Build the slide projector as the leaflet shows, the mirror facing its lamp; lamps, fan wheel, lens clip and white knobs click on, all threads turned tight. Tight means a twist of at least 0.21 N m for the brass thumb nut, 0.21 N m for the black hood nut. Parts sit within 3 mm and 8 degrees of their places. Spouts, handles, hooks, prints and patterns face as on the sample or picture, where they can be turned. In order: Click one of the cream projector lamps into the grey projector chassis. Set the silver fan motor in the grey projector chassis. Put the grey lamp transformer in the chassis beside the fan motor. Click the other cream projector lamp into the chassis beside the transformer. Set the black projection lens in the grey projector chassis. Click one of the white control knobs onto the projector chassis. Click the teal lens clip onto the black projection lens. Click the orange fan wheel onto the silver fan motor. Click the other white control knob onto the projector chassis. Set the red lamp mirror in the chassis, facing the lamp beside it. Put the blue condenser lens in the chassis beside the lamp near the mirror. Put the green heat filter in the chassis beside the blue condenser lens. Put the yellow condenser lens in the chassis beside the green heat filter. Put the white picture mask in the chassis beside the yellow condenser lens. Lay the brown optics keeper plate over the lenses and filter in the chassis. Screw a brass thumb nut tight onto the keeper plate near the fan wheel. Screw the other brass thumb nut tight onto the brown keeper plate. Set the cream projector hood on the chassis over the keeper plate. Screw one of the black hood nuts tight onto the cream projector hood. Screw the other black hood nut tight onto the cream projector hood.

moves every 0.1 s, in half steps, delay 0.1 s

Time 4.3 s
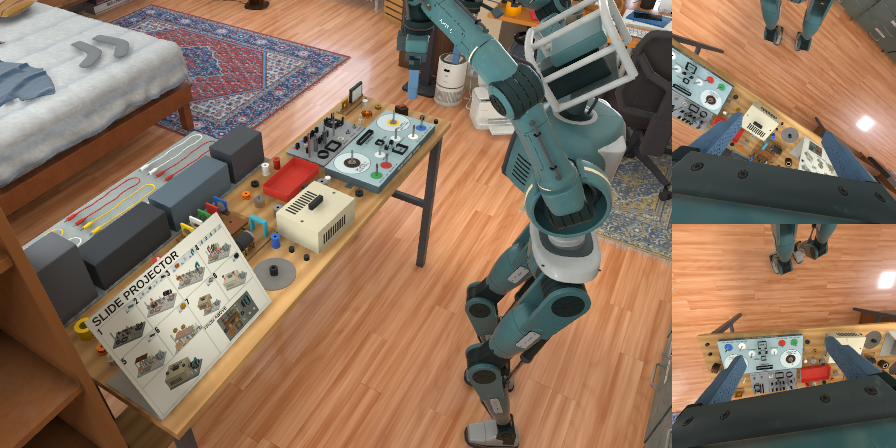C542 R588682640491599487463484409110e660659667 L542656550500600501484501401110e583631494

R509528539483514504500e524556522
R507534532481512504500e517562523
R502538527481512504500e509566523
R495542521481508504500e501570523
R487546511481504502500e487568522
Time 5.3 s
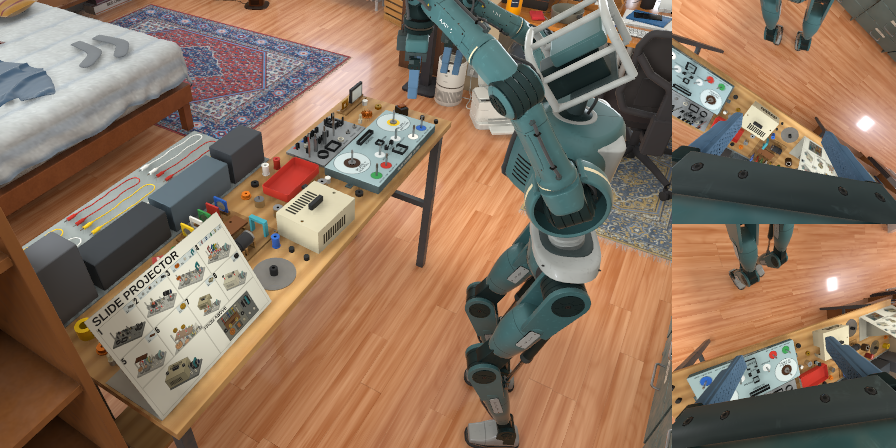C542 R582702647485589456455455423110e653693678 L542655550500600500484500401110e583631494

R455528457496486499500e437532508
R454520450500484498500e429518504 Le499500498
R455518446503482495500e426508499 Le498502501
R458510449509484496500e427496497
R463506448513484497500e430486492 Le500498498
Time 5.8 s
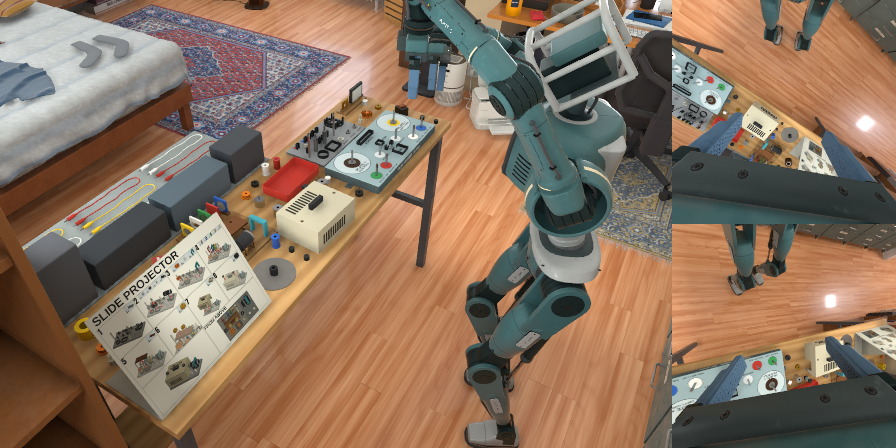C542 R571708635494589454465455418110e634697678 L542656550500600500484500401110e583630494

R466504451515484499500e437478489 Le500502500
R470500454516486500500e440472486
R473498459519488498500e446466485
R476496464521488499500e451456482
R480496471522490501500e459458482
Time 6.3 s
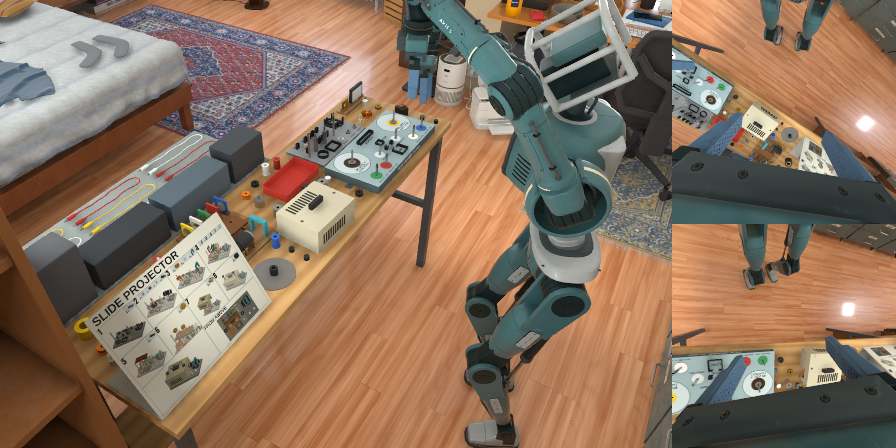C542 R563708622501595469476470408110e618688674 L542655550500600500484500401110e583631494

R483494476522492501500e463460481
R486494480522494501500e470458481
R487494485520496501500e477460482
R490494489518496502500e483464484
R492494492516498502500e485468484
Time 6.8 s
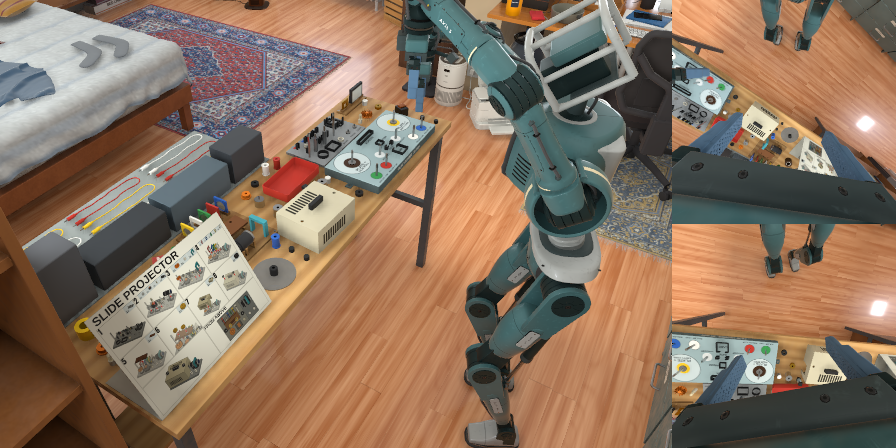C542 R559707617502599489482489402110e611678669 L542655550500600500484500401110e583631494

R493494494514498501500e489474487
R495494497512500503500e492480490
R496496499508500502500
hold
hold
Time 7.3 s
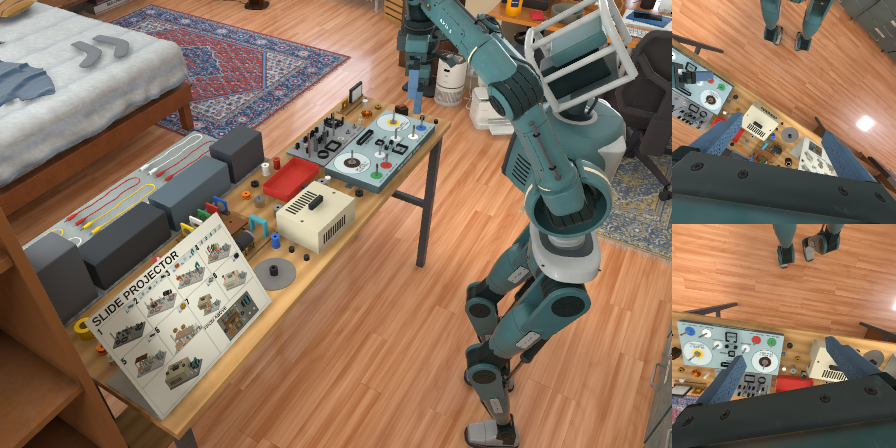C542 R557706616500600500483500401110e609673666 L542655550500600500484500401110e583631494

R500500500 L497518479e491504467
L494538455e484508435
L491554432e487510413
L491564424e495512406
L490570418e497516405
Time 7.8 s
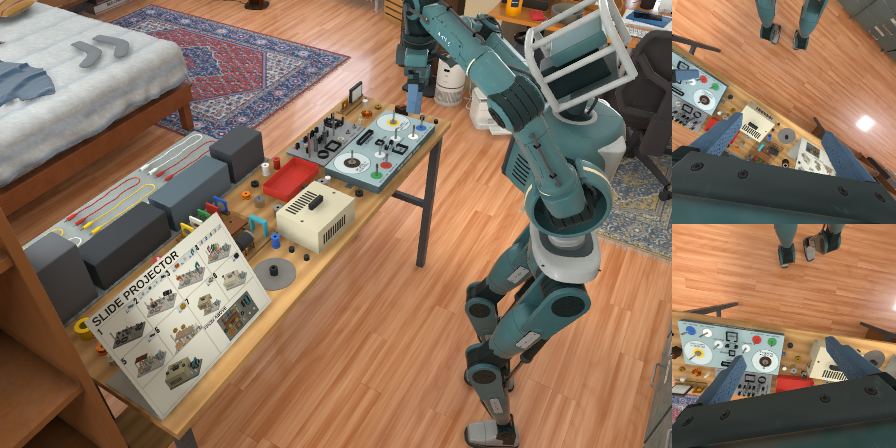C542 R557706616500600499483499401110e609673666 L541664539500600500484500401110e581633478

L490572418e500522410
L489572415e492536410
L490570418e487548413
L490570418e494548419
R500500500502500500500 L490570418e503546425
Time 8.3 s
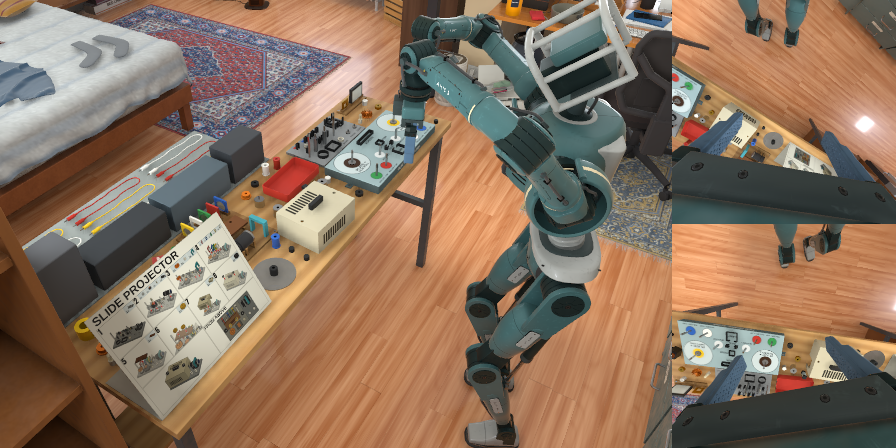C542 R557706616500600499483499401110e609673667 L539684517500600501484501401110e580643454

L490570418e509546428
L488572417e512548433
L488572417
L490572418e509570434
L490570418
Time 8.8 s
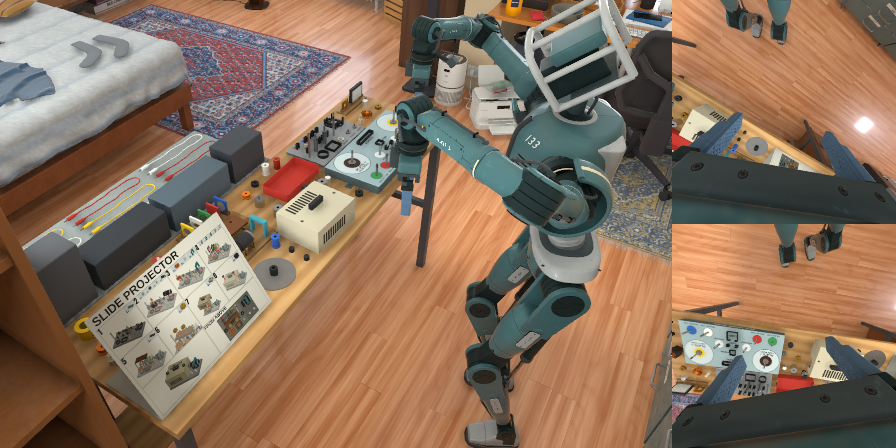C542 R557706616500600500483500401110e608673666 L536703495500600501484500401110e583657435

L488570417
L490570420
L490570420e525572453
L490572420e526572459
L488574419e529570464
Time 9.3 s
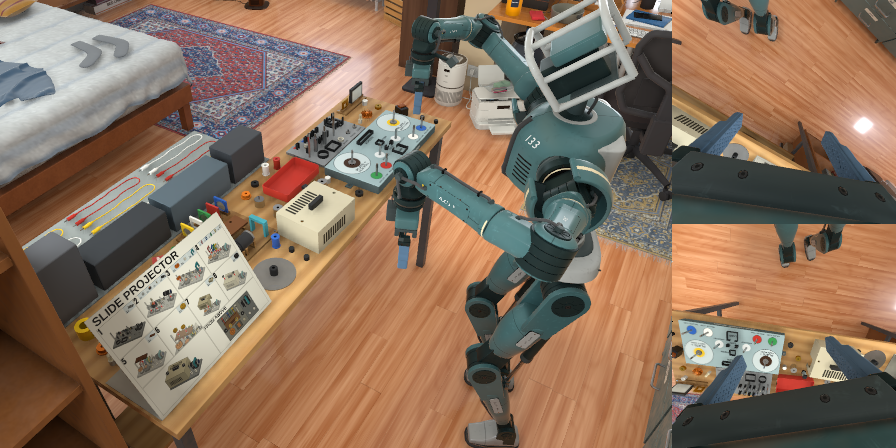C542 R557706616500600500483500401110e608673666 L534722473500600500484500401110e590676422

L489576422
L491576424500502500500
L490578428
L491582432
L491588440
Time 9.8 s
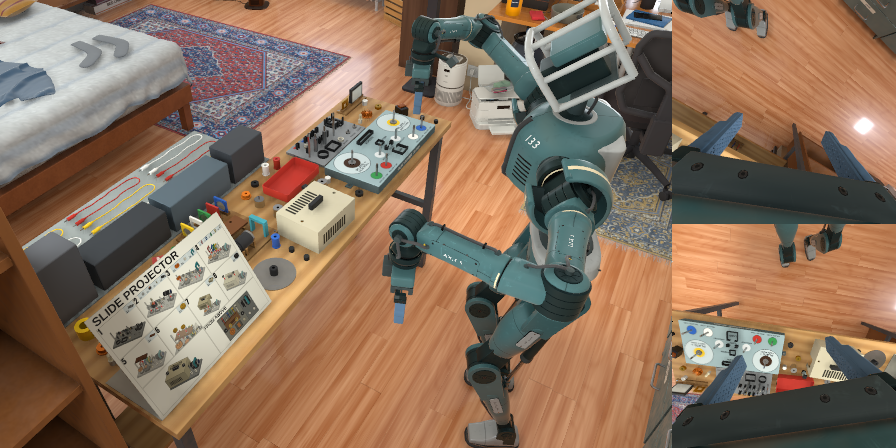C542 R557706616500600500483500401110e608673666 L532743453500600501483501401110e598689416

L493590449
L496576466
L498558483
L499532496
hold
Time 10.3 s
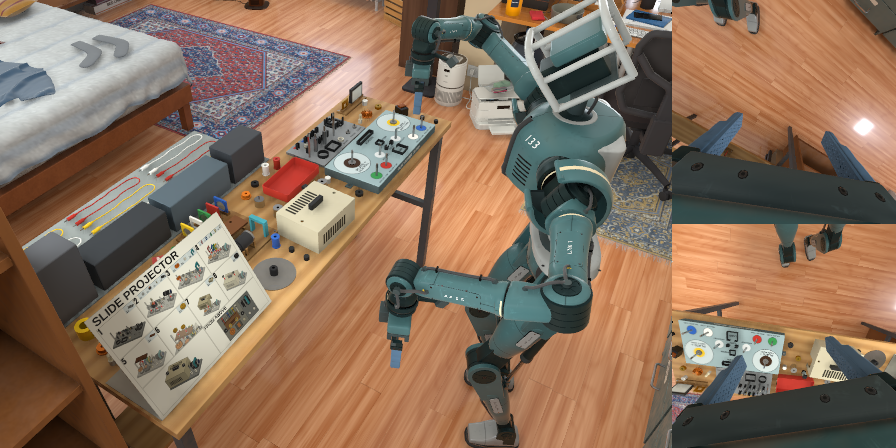C542 R557706616500600500483500401110e608673666 L531763443500600500483500401110e598693415

L500500500
hold
hold
B503502501
B508505503
B513508505
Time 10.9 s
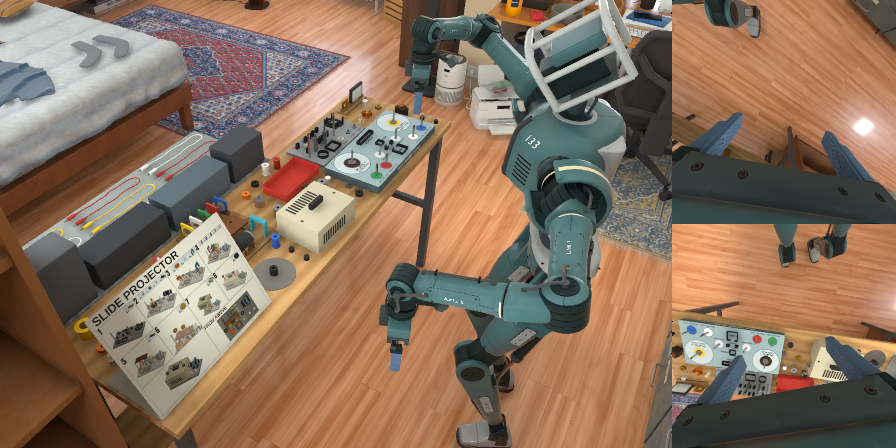C542 R556706615500600500483500401110e606673666 L530763442500600500483500401110e597693414

B519511507
B524514509
B529518511
B534521513
B539524514
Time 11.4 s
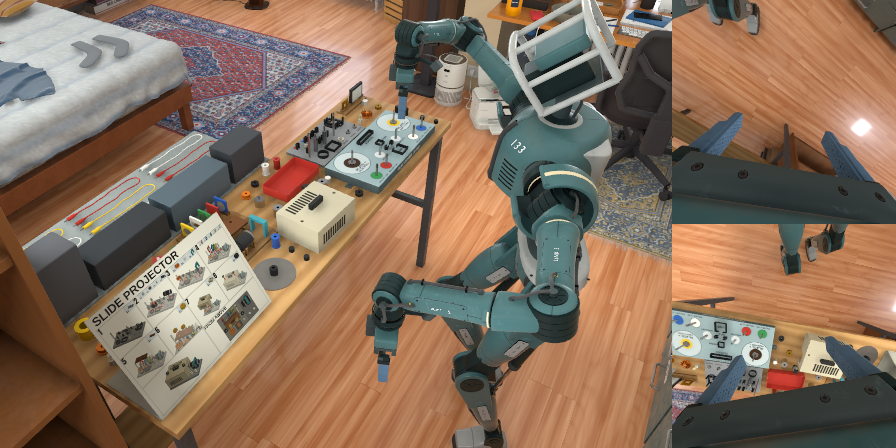C542 R541706607500600500487500401110e587673658 L520763433500600500487500401110e587693406

B543526516
B546528518
B550531519
B554533520
B556535521
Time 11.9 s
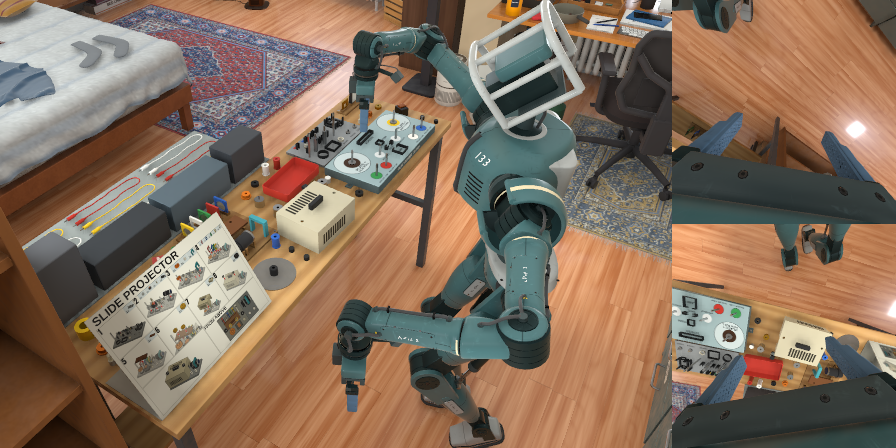C542 R510706589500600500493500400110e552673642 L501763414500600500493500400110e569693391

B559536522
B560537523
B561538523
B563540524
B564540524
